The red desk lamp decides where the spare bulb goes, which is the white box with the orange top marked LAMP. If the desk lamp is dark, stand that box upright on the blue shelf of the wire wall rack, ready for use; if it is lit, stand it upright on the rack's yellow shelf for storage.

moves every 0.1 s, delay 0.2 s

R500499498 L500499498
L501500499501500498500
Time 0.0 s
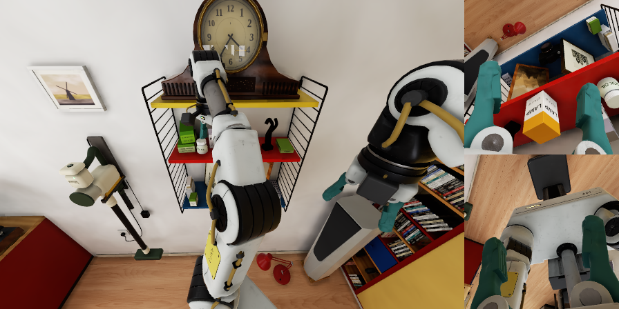C536 R554565292500600500571500429072e569554225 L485565352500600500429500571072e504554287

L503500500503501495500
L506501502505501488500e492498494
L510502504507501480500e487496491
L513504506508501473500e483496490
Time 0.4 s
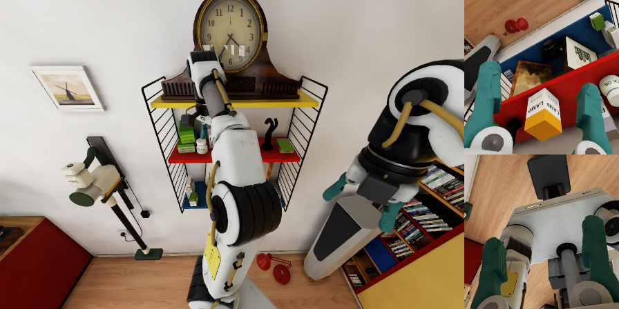C536 R554565292500600500571500429072e569554225 L486565353507600503430503571072e503554286

L515504508508501468500e484497491
L517503509507500465500e483498493
L518502509505499463500e485498496
L519502509502498463500
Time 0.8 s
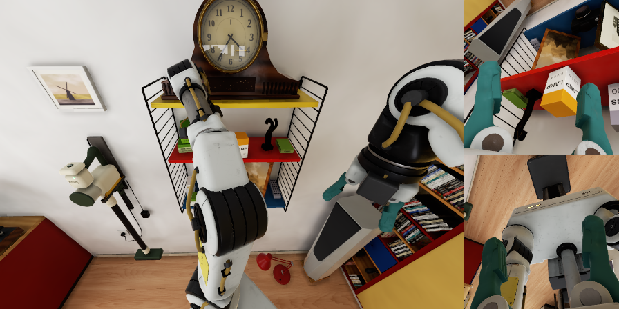C536 R554565292500600500571500429072e569554226 L492567356546588512436523573072e497552283

L518501509500497464500
L517501509498496464500
L517500508496495464500
L516499508494494464500
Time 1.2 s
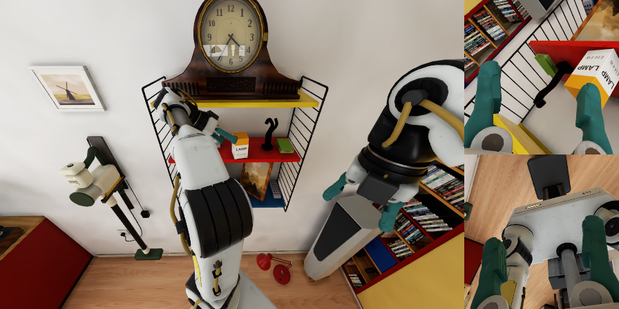C536 R554565292500600500571500429072e569554225 L500568361585551515455555570072e493552283

L515499508493494464500
L514499508492494465500
L513499508491493465500
L512499508490492466500
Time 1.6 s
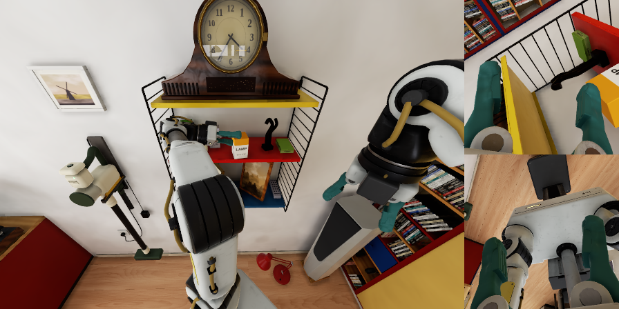C536 R554565292500600500571500429072e569554225 L506568364597513518479576561072e490552284

L511500508489492466500
L510500508489492466500
L509500507489492467500
L508501507489491467500
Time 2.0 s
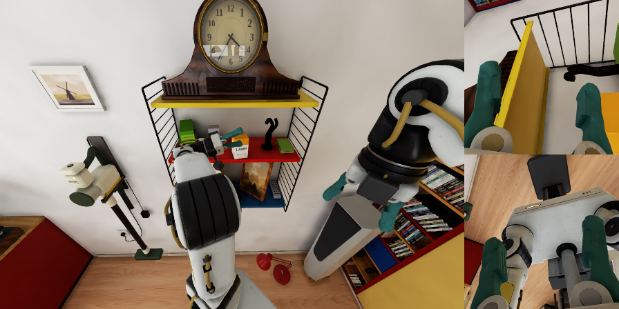C536 R554565292500600500571500429072e569554225 L510568368591472529511587548072e490552285

L507501507489491466500
L507502507489491466500
L506502507488491466500
L504503507488491467500
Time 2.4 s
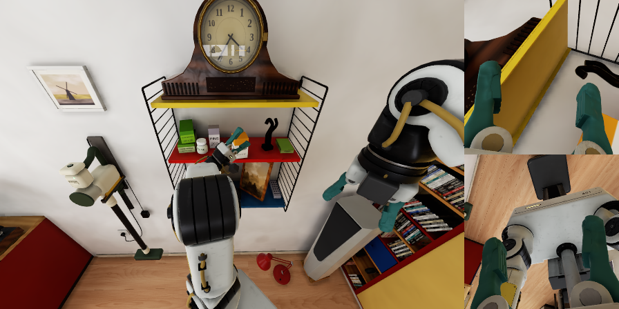C536 R554565292500600500571500429072e569554225 L513569371567441546545581538072e490552286

L503504506488491467500
L502506505487491467500
L502507505486491467500
L501509504485491468500
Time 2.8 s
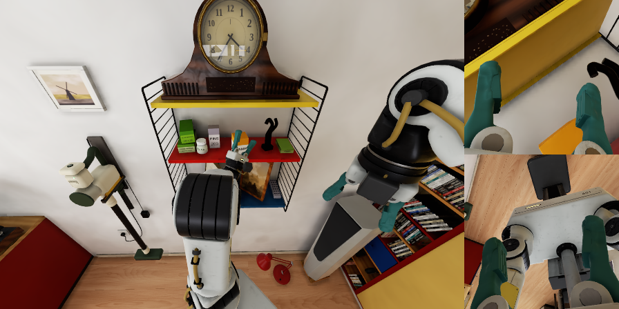C536 R554565292500600500571500429072e569554225 L515571375531429563573560532072e491552286

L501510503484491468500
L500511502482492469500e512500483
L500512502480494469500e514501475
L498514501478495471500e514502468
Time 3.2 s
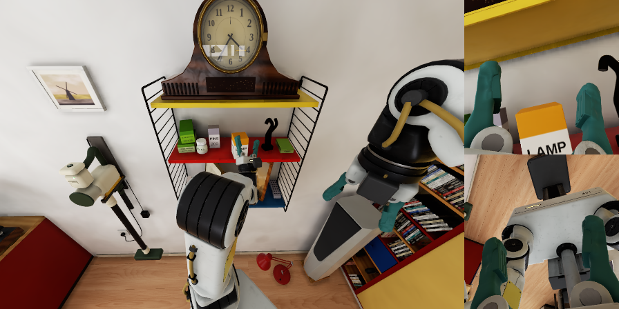C536 R554565292500600500571500429072e569554225 L515577377490443582591529531072e494552284

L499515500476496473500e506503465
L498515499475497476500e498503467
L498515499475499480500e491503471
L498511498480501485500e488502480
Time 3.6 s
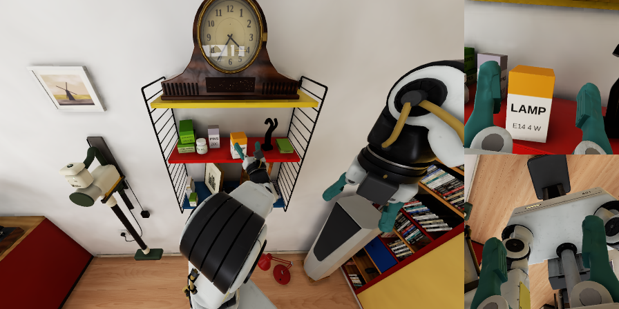C536 R554565292500600500571500429072e569554226 L514583377473474593595508530072e496553272

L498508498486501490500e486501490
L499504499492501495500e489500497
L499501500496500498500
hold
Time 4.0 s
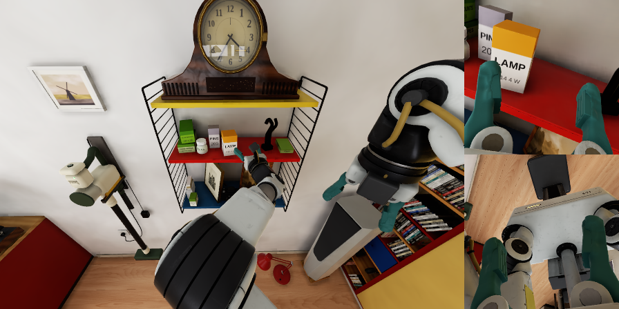C536 R554565292500600500571500429072e569554226 L514586377472499596596500528072e492553267

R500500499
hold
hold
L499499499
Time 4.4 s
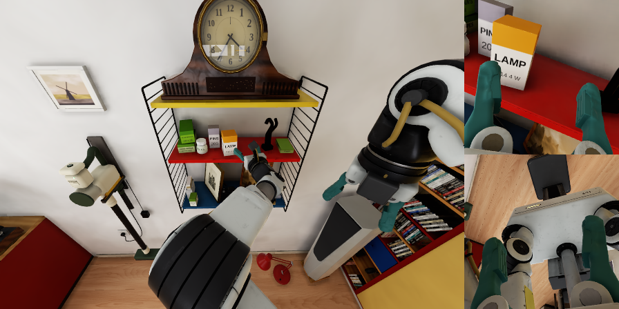C536 R554565292500600500571500429072e569554226 L514586377472500596596500528072e491553267

L496500501500501500500
L491500504500502500500
L484500509500503500500e494499502
L477501514500504500500e492499504
L473502518500505500500e494498506
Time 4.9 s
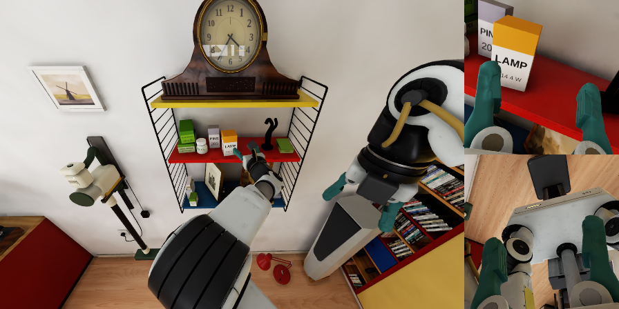C536 R554565292500600500571500429072e569554226 L512587379474500596596500526072e490553267

L472501520500505500500
L477500522
L483500523500502500500
L490500523
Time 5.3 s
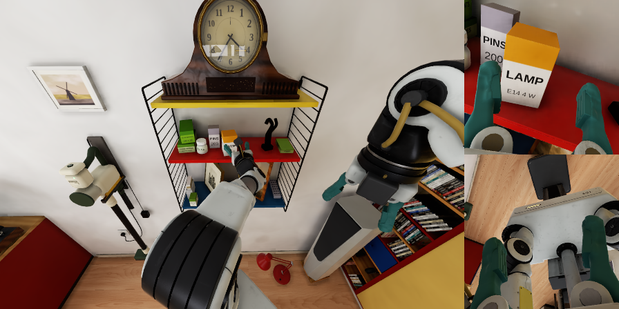C536 R554565292500600500571500429072e569554226 L502587387480500598598500520072e489552270

L494499521
L496499515
L498499510
L499499504
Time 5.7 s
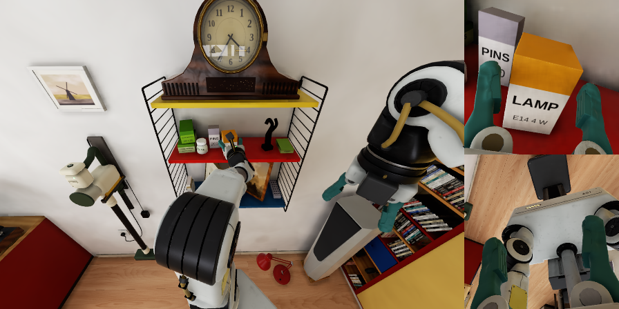C536 R554565292500600500571500429072e569554225 L498588396481500598598500519072e489552278

hold
hold
L500499498500500500487
hold
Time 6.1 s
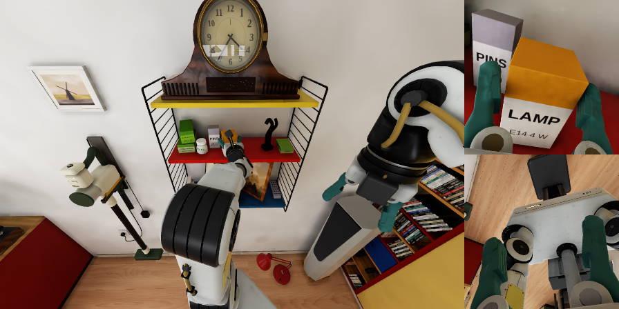C536 R554565292500600500571500429072e569554225 L498588398481500598598500519072e490552279

hold
hold
hold
L500499498500500500496
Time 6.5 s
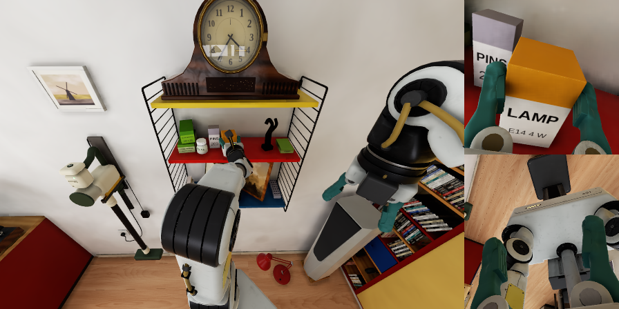C536 R554565292500600500571500429072e569554225 L498588398481500598598500519061e489552280

hold
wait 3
L500498497
hold
L500498497
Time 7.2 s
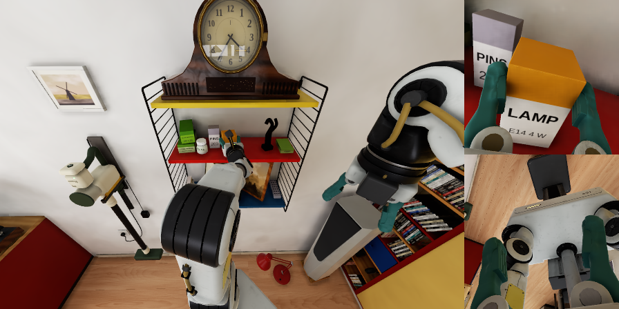C536 R554565292500600500571500429072e569554225 L498588398481500598598500519061e490552279

hold
L500498498
hold
L500497499
L500494499501501500500
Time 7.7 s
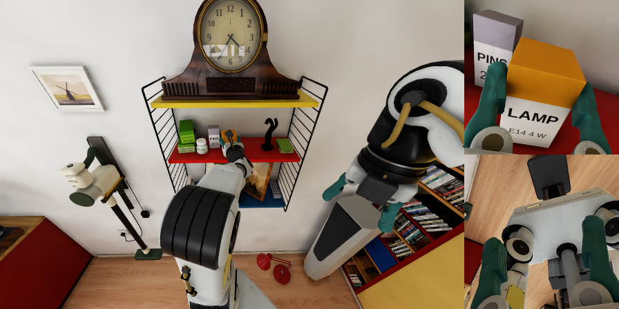C536 R554565292500600500571500429072e569554225 L498587398481500598598500519061e489552279

L500490499
L500487499
L500488498
L500493498
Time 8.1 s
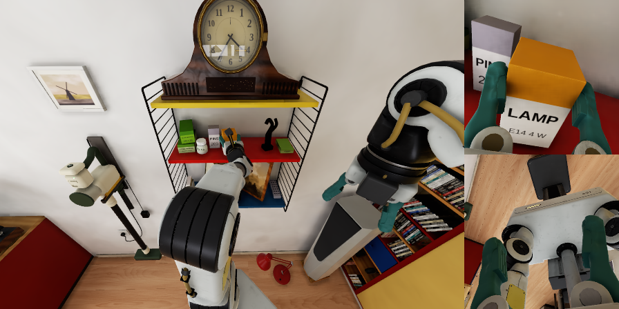C536 R554565292500600500571500429072e569554225 L498584398482500598598500518061e489552278

L500497498
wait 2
L501498493501498499500
L503497486501496499500
L506496478500492500500
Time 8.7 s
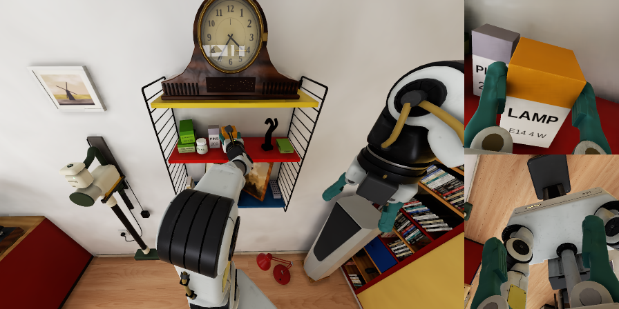C536 R554565292500600500571500429072e569554225 L498583397481500598598500519061e489552276

L507495472500487500500
L508495468500482500500
L508496467500480500500
L507498468499479500500
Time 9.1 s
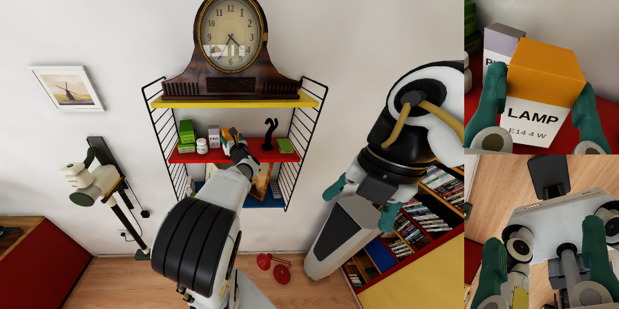C536 R554565292500600500571500429072e569554226 L501581388466499594594499534061e489552272

L506500469499478500500
L504504467500478500500
L502510465500478500500
L497522464500480500500
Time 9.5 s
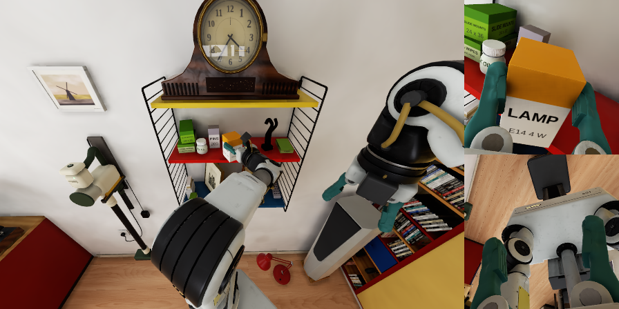C536 R554565292500600500571500429072e569554226 L503581377444500583583500556061e490552274

L492534465500482500500
L487546473500487500500
L483553483500492500500
L481557494
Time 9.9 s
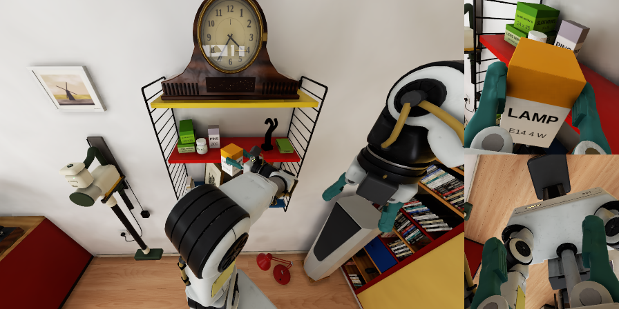C536 R554565292500600500571500429072e569554226 L501591364426500567567499574061e492552281

L481558501
L480557505
L479557507e505518556
L477554508
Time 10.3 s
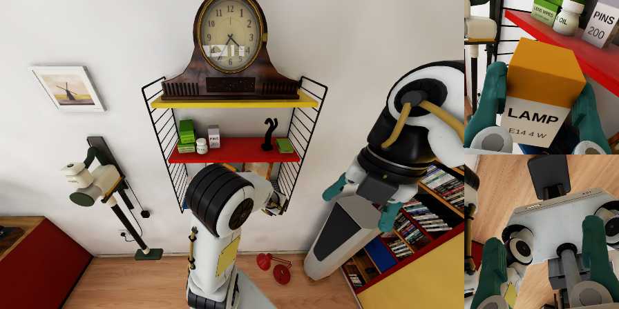C536 R554565292500600500571500429072e569554225 L493617362422499563563500578061e497554298

L474553509
L471550511
L469548513499504499500
L471544515499511500500e473534543
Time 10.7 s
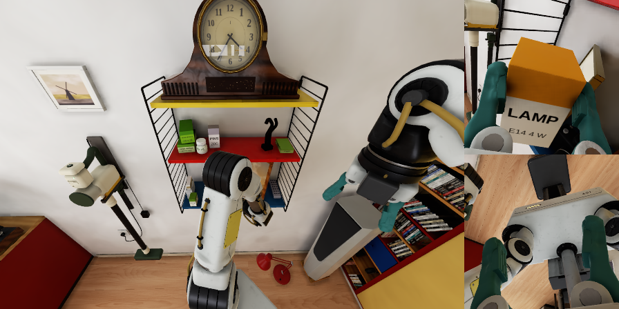C536 R554565292500600500571500429072e569554225 L485635366422499563563500578061e497565320

L474540515500517500500e451538540
L479536515500520499500e446537530
L483531516500522499500e458530518
L487527518500522500500e470524512
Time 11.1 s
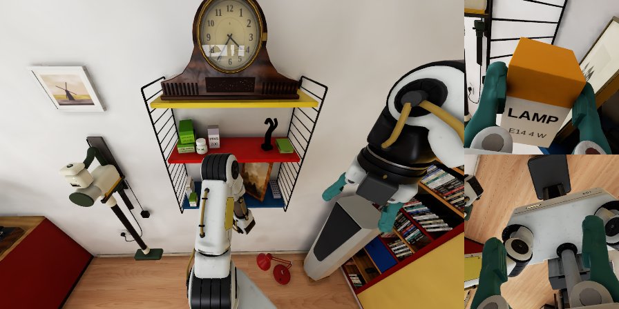C536 R554565292500600500571500429072e569555225 L474653373432500574574500568061e483579335

L489525521500521500500e474522508
L490521526500516500500e474519504
L489516532500510500500e473517501
L487509535e472513497
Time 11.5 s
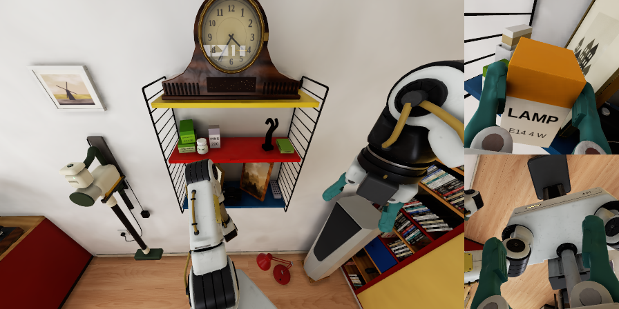C536 R554565292500600500571500429072e569555225 L469665381455500589589499545061e473589339

L487504532e474510495
L489503525500501501500e477510495
L493503517e481512496
L497504508e485511497
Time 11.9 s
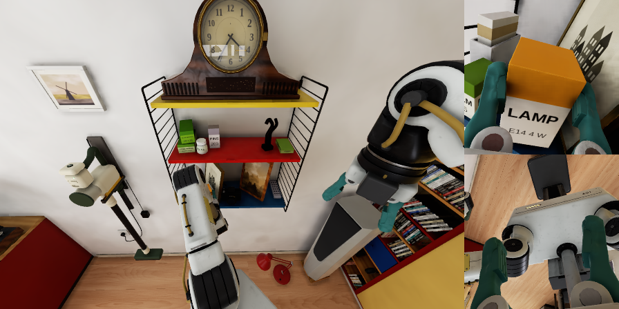C536 R554565292500600500571500429072e569554225 L464669394460500592592499540061e463594338

L499503503e490509498
L500501500
L500500499
hold
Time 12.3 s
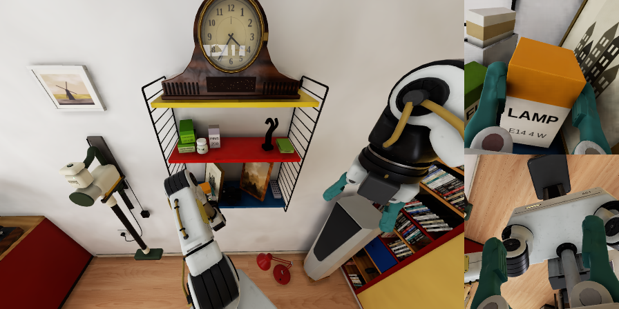C536 R555565292500600500571500429072e569554225 L463672397461500592592499539061e458598338

hold
L500499498500500500511
hold
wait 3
L500498499
